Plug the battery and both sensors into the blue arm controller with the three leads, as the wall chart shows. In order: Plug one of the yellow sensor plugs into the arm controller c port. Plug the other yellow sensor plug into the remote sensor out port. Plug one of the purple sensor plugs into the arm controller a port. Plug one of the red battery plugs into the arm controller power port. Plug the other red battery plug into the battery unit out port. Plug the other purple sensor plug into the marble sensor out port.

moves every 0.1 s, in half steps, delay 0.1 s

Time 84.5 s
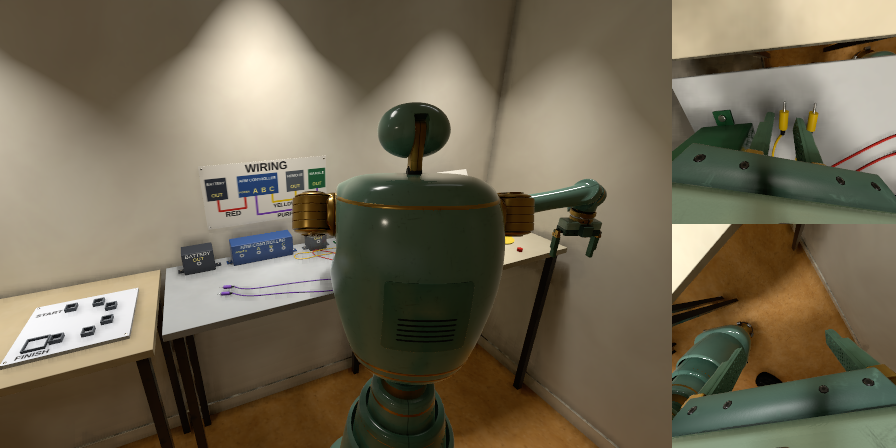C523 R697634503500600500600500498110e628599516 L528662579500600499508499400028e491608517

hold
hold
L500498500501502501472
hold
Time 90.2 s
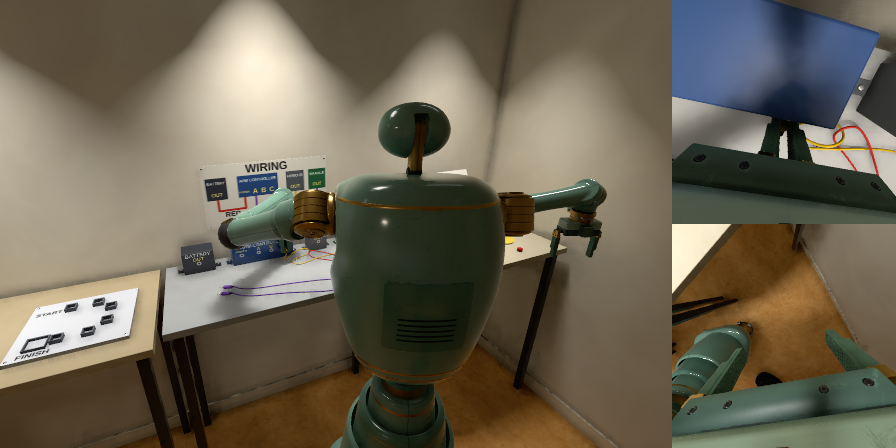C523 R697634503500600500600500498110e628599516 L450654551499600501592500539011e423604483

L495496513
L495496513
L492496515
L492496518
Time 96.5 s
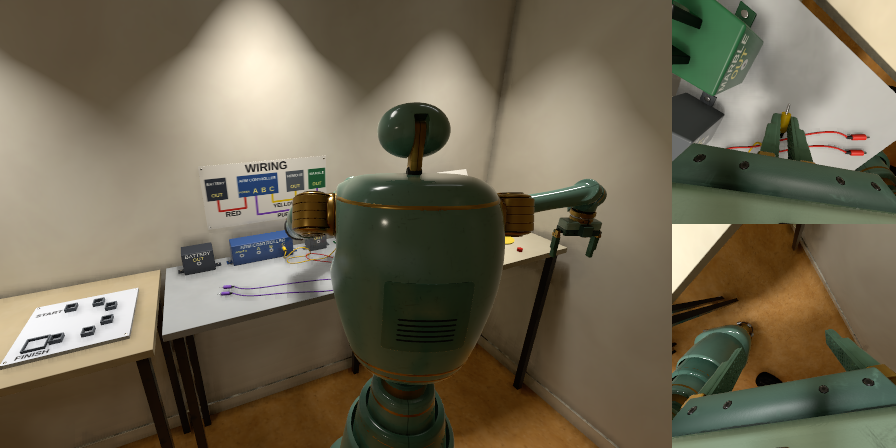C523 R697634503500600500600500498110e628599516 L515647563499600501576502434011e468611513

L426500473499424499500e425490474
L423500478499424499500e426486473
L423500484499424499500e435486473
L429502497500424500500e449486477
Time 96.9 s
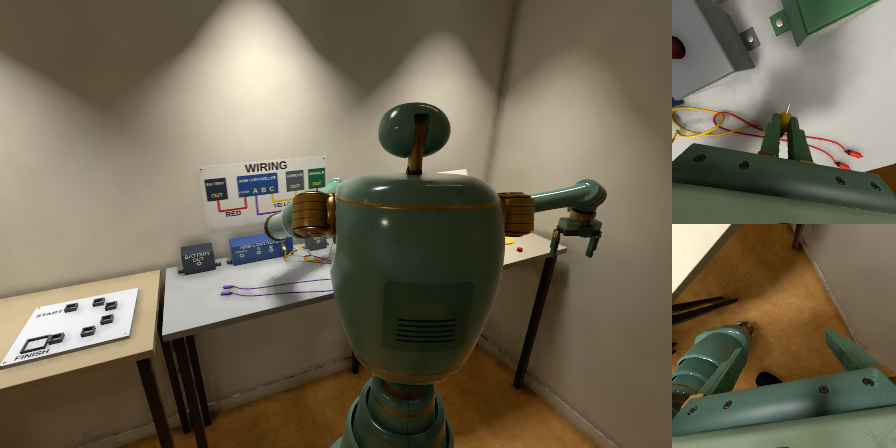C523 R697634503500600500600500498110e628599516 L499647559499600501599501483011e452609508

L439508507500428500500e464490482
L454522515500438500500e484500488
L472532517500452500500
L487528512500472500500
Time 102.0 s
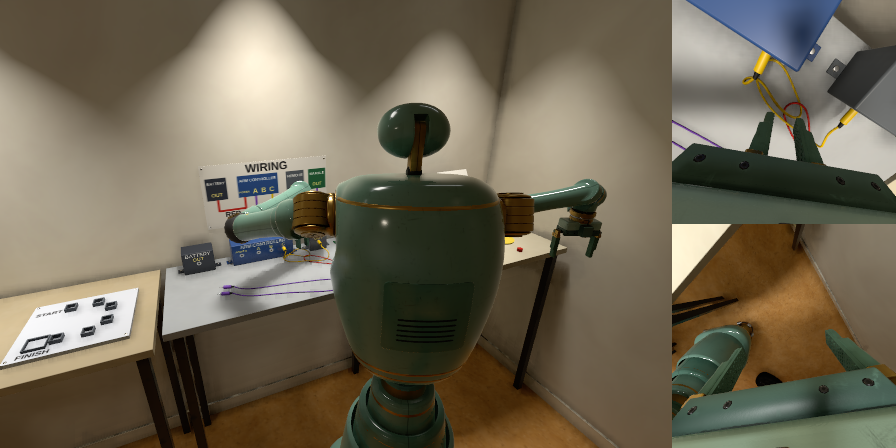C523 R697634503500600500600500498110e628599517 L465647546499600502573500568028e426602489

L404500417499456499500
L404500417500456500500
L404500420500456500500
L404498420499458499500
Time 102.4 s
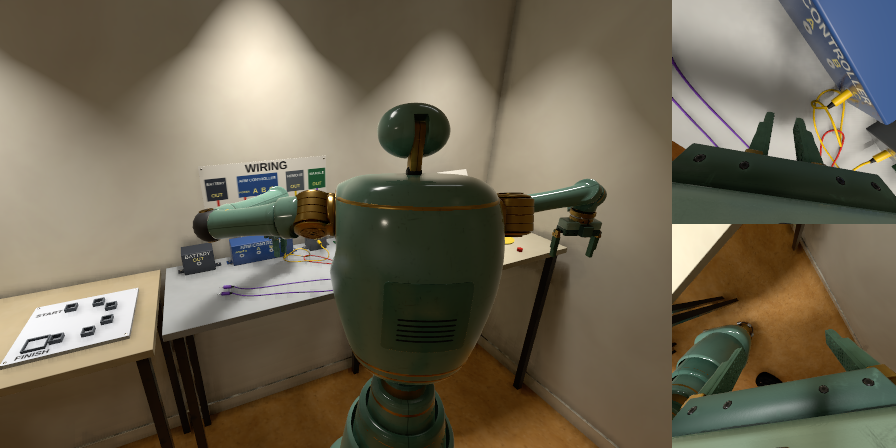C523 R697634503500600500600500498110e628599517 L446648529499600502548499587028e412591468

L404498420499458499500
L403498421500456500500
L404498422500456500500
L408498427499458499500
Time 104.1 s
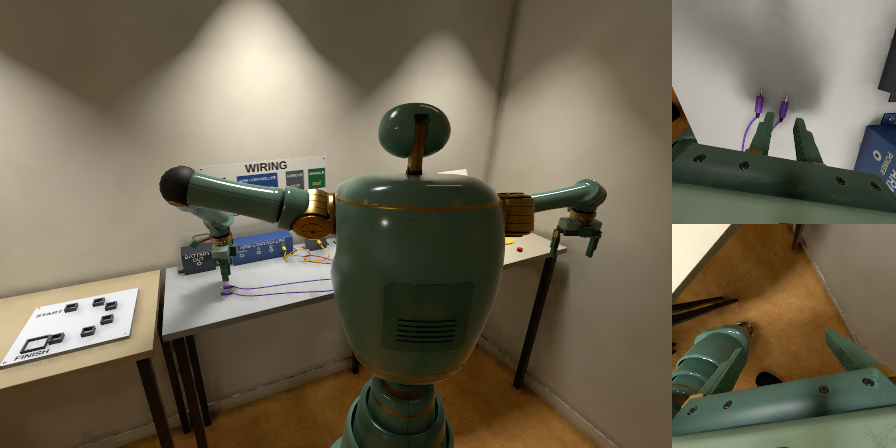C523 R697634503500600500600500498110e628599517 L407654498499600501487499599028e411555439

L500546500
L500526500
L500508500
hold
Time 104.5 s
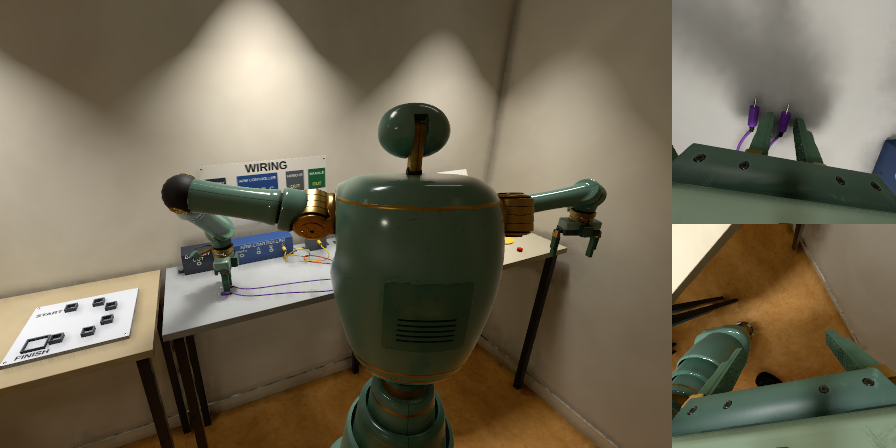C523 R697634503500600500600500498110e628599517 L407663498499600501487499599028e409560442

hold
L500500500500500500472
hold
hold
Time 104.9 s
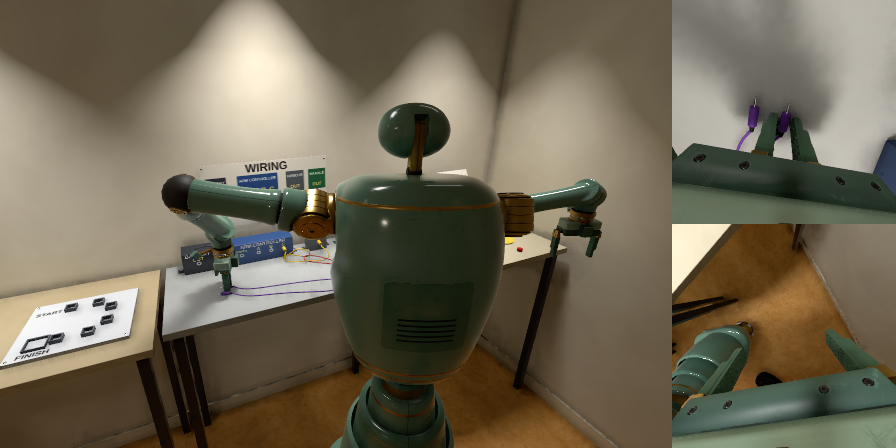C523 R697634503500600500600500498110e628599517 L407663498499600500487500599011e409560443

hold
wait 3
L500486500
L501468501500502500500
L514442512500514500500e505480485
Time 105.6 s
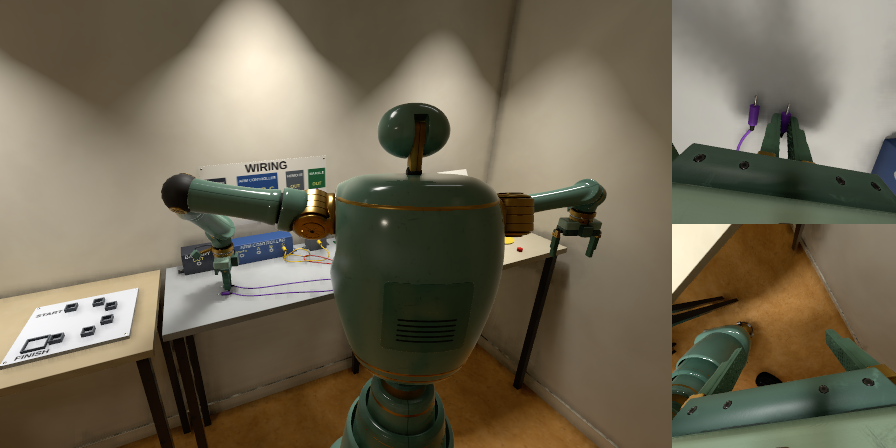C523 R697634503500600500600500498110e628599517 L407661498499600501487499599011e409560442

L530428527500528500500e503488486
L546438547500548500500
L555462563499562501500
L561484572497570500500
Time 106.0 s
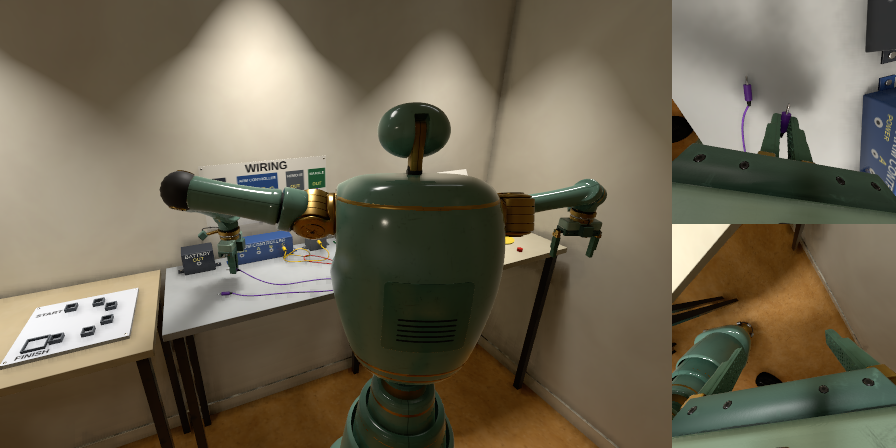C523 R697634502500600500600500498110e628599516 L414649505499600501513499599011e410558440

L558496575499570501500
L555498577500570500500
L549500580500570500500
L536502578500570500500
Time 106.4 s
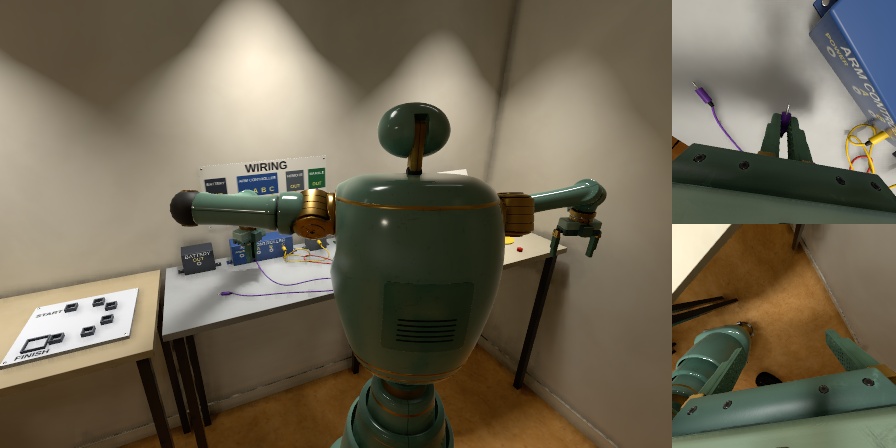C523 R697634503500600500600500498110e628599516 L426647521499600500559500581011e408572451

L524508573501568501500
L510522558501558501500
L501534540501546501500
L498530521501526501500
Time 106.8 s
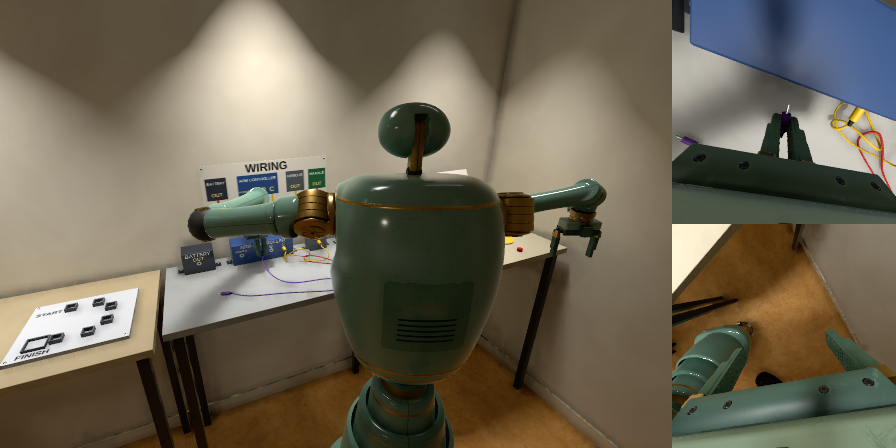C523 R697634503500600500600500498110e628599516 L430651535500600500589500546011e411588464

L497518508501510501500
L498506504
L496500504
hold
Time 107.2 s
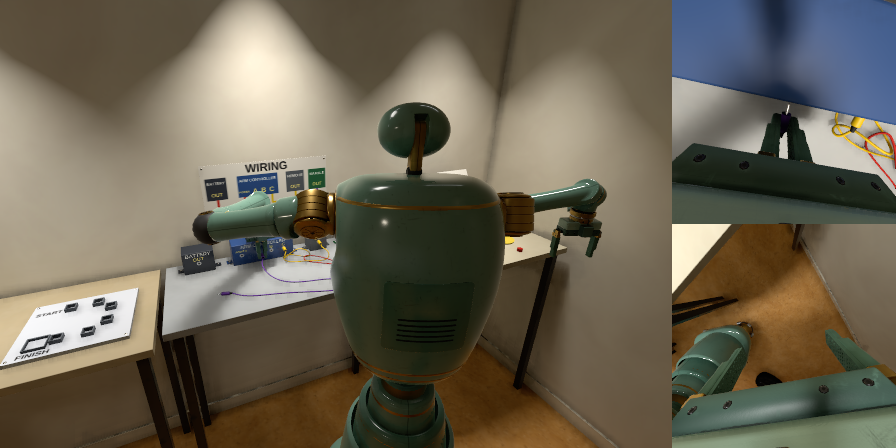C523 R697634503500600500600500498110e628599516 L430654537499600501592500539011e413592467

L499500501
hold
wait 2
L497500500
L494500503
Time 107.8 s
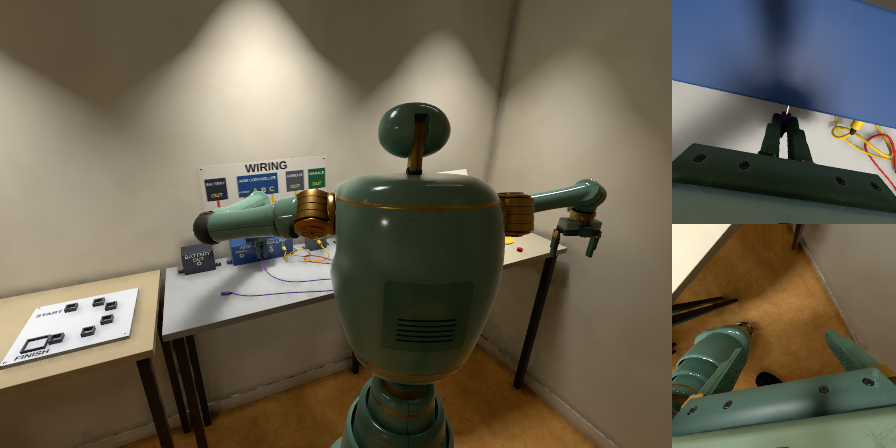C523 R697634503500600500600500498110e628599516 L429654538499600501592500539011e413592467

L493502504
L493502507
L493502507
L494500508
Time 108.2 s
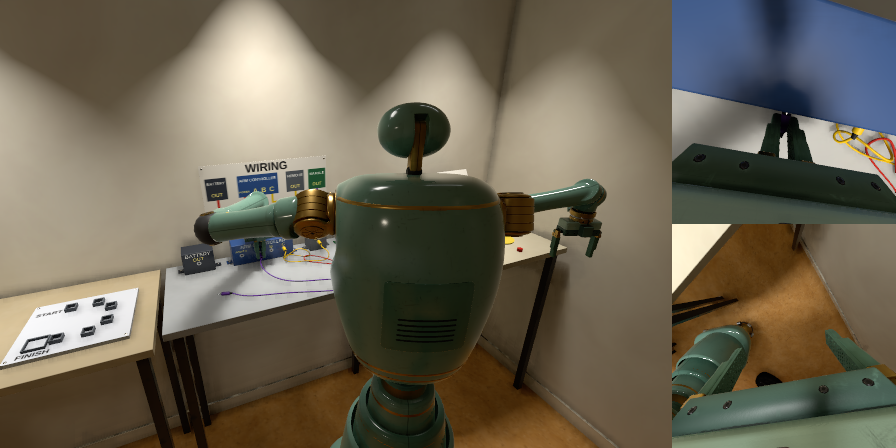C523 R697634503500600500600500498110e628599516 L428655539499600501592500539011e413593468

L495498510
L497498508
L497500508
L495498510500500500500
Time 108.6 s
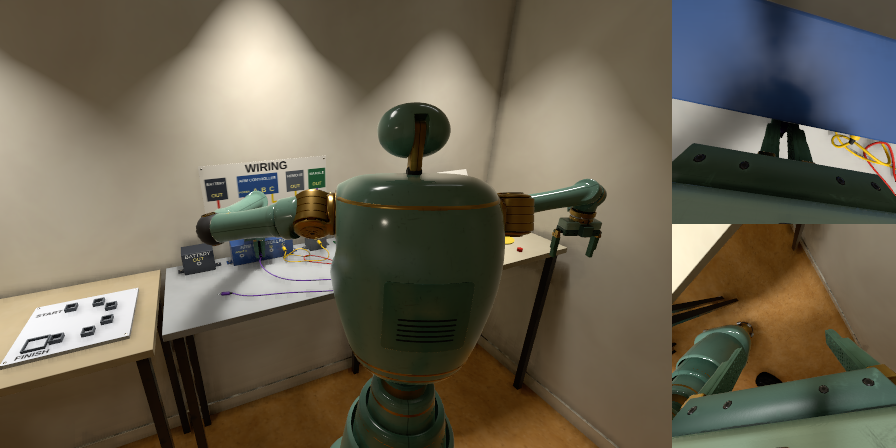C523 R697634503500600500600500498110e628599516 L427655541499600500592500539011e414594469

L494498511
L494500514
L494500514
L492500515
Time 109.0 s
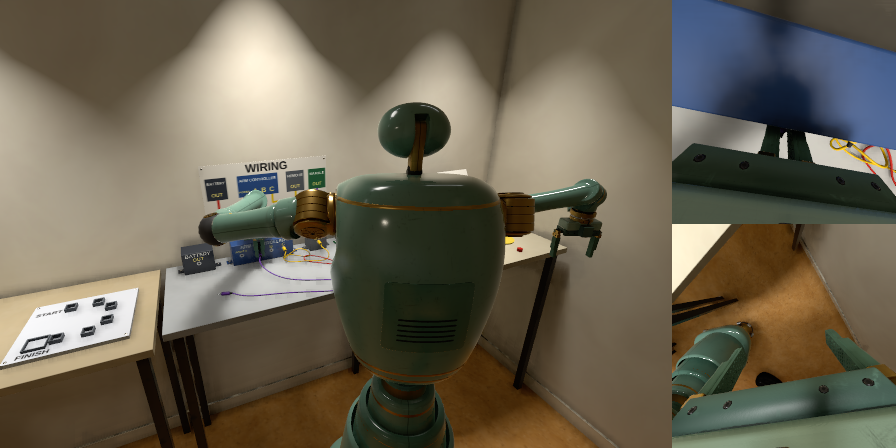C523 R697634502500600500600500499110e628599516 L426655542500600499592500539011e415595471

L492500518
L492500515
L494500514
hold
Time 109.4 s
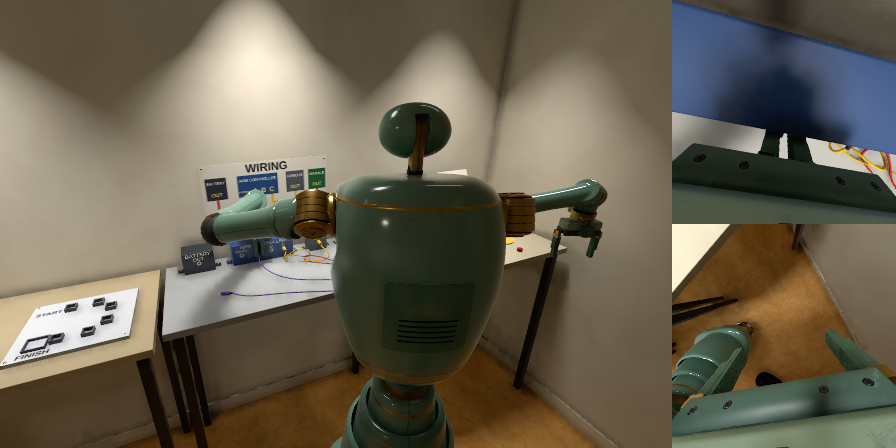C523 R697634502500600500600500499110e628599516 L426655543500600499592501539011e415596472

hold
L497500506
L500500497
L502500496
hold
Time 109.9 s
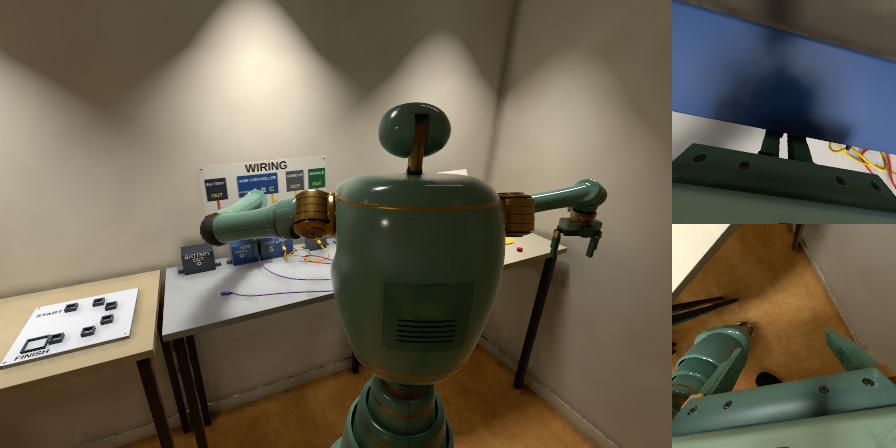C523 R697634503500600500600500498110e628599516 L426655543499600500592501539011e415595472

hold
hold
L501498499499500499517
hold
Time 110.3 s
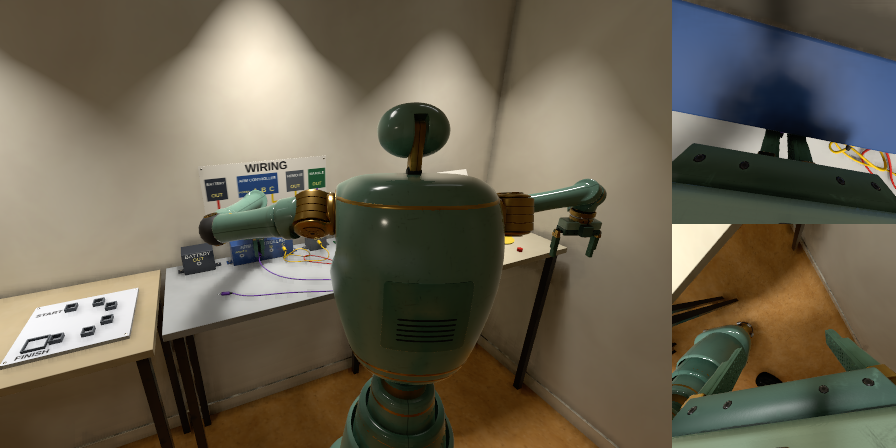C523 R697634503500600500600500498110e628599516 L426655543499600500592500539013e415595471

L501496499500500500500
L501492499
L500484497
L507476493500506500500
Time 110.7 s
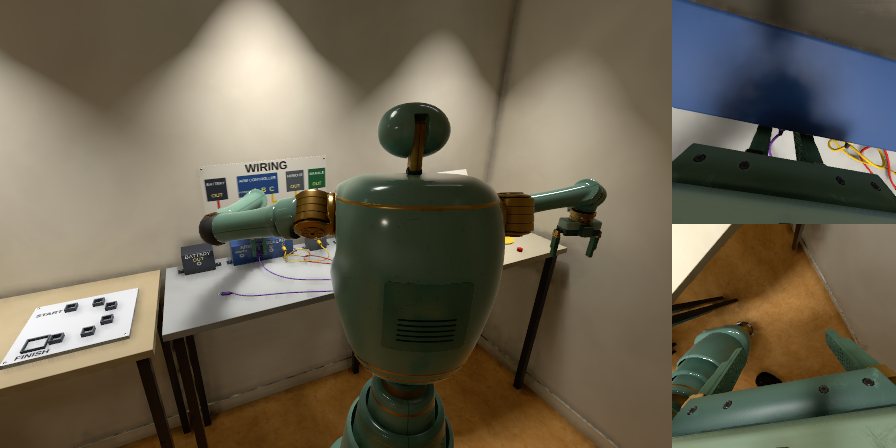C523 R697634503500600500600500498110e628599516 L426654543499600500592500539028e415595471

L536470480500526500500
L569470469500546500500
L601482465499566501500
L622494467499576501500
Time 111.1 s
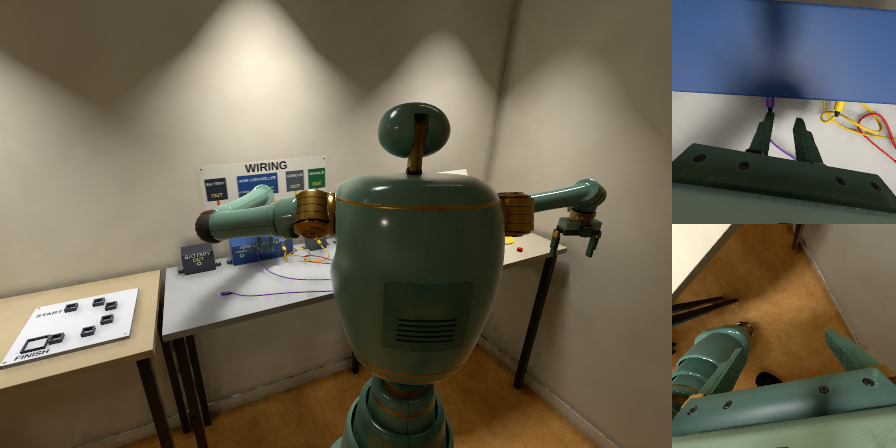C523 R697634503500600500600500498110e628599516 L436648539499600501598501518028e413592469

L630500470499580501500
L633500473499582499500
L633500473499584499500
L633500476499582499500
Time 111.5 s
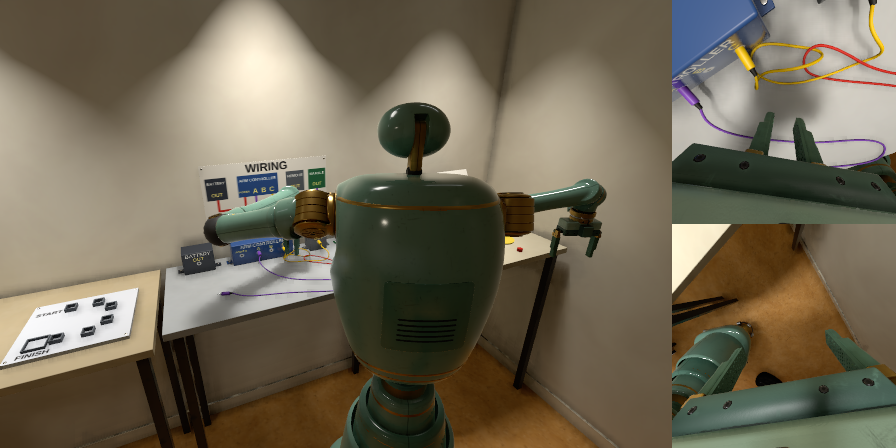C523 R697634503500600500600500498110e628599516 L462648533499600501592501461028e417597475

L634500477497582500500
L633500479499580501500
L633500479500580500500
L633500479499580499500
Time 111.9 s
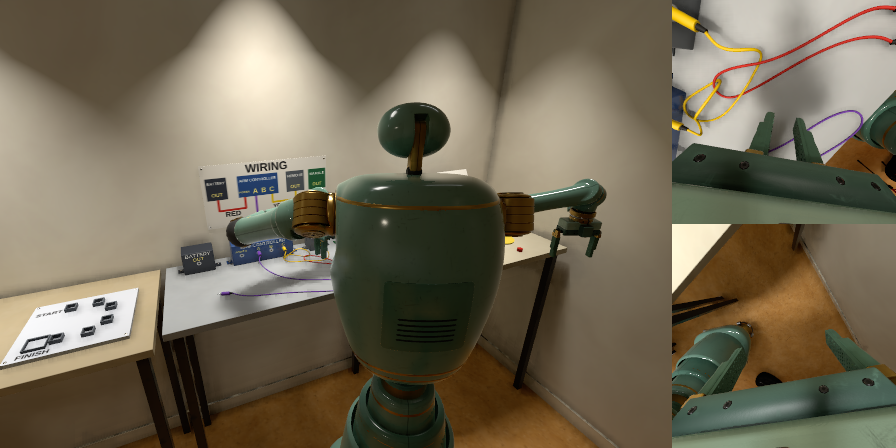C523 R697634503500600500600500498110e628599516 L490648528499600501555501416028e427605489

L630500478499580499500e595532570
L630500478499582499500e605532564
L624498481500582500500e608526555
L614498482500578500500e600508549
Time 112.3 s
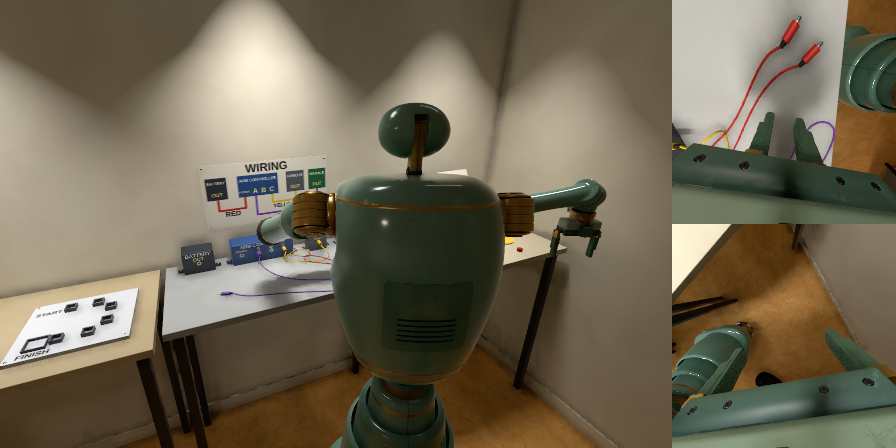C523 R697634503500600500600500498110e628599517 L517648524499600500499500400028e447611504

L591500487499566499500e581502534
L567500490499552499500e561506520
L538498495500530497500
L520500495501512499500
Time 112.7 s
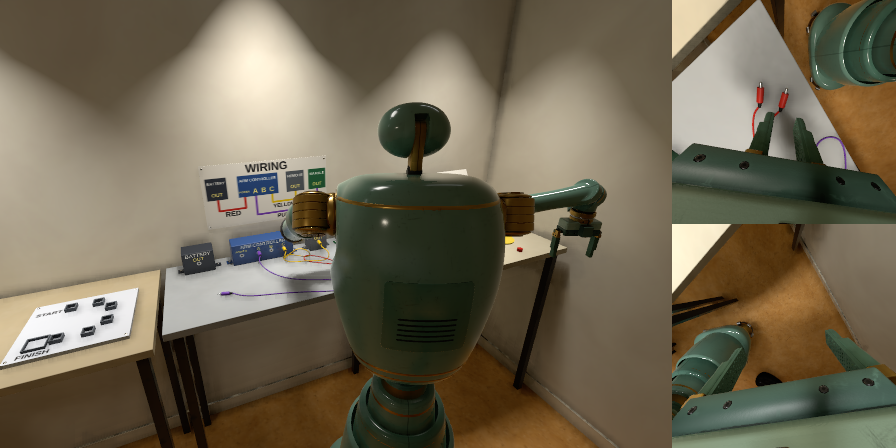C523 R697634503500600500600500498110e628599516 L534648522499600500456499410028e464613512

L506500497
hold
hold
hold
hold
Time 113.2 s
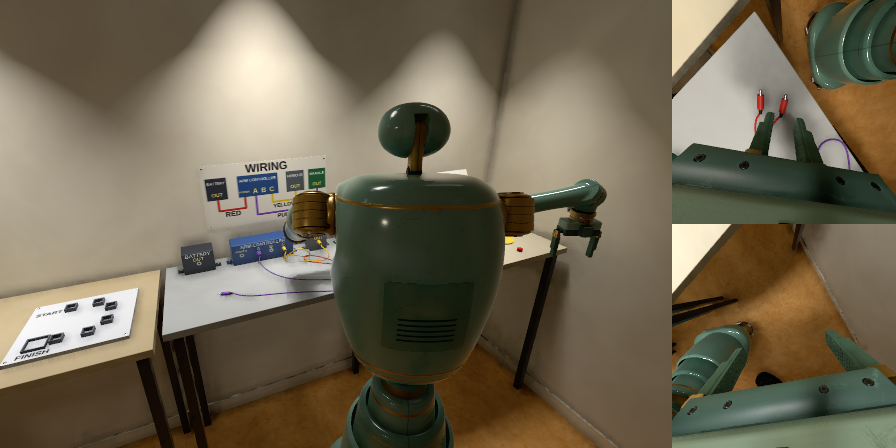C523 R697634503500600500600500498110e628599516 L535648521499600500454500411028e467613512

L500524500e498514491
L499548501e497528481
L499562501e498542472
L499560501
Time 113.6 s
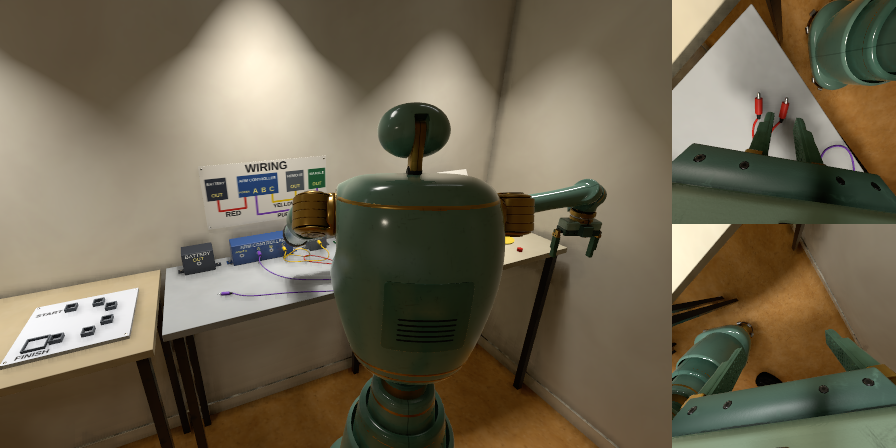C523 R697634503500600500600500498110e628599516 L535654522499600500454500411028e467616510

L500546500
L501526499
hold
L500502500
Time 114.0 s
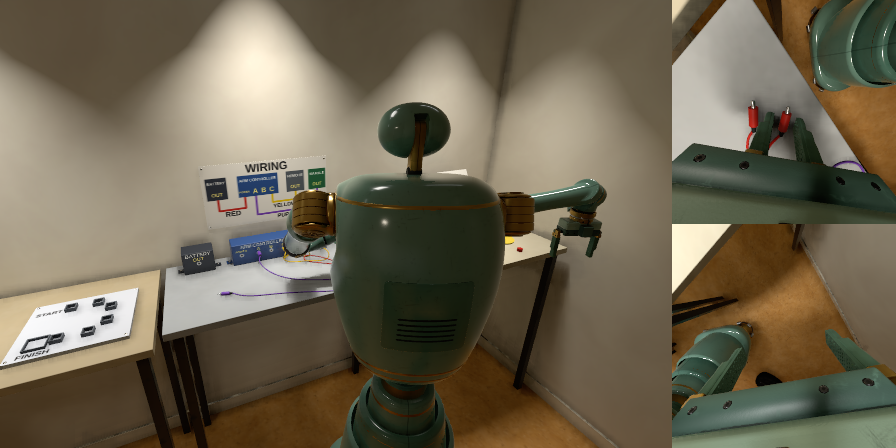C523 R697634503500600500600500498110e628599516 L535662522499600500454500411028e467623505

hold
L499500499500500500472
hold
hold
L500500500
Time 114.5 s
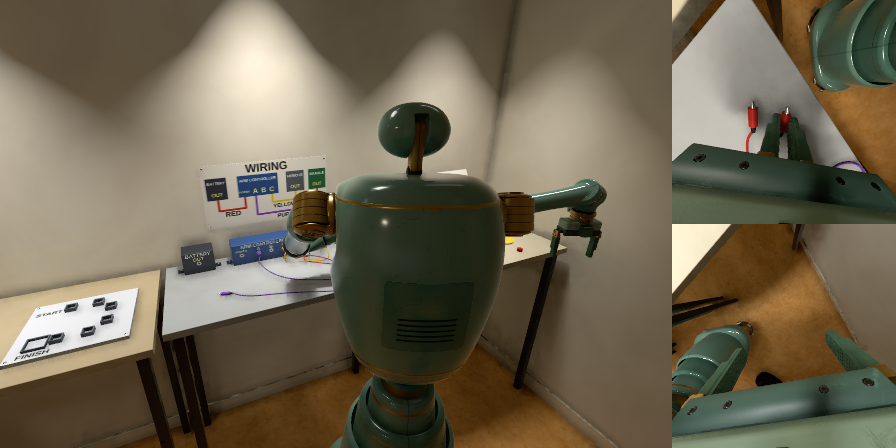C523 R697634503500600500600500498110e628599516 L535662522499600500454500411011e467623505

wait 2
L500486500
L494470500500496500500
L472444499500484500500
L443430498500468500500
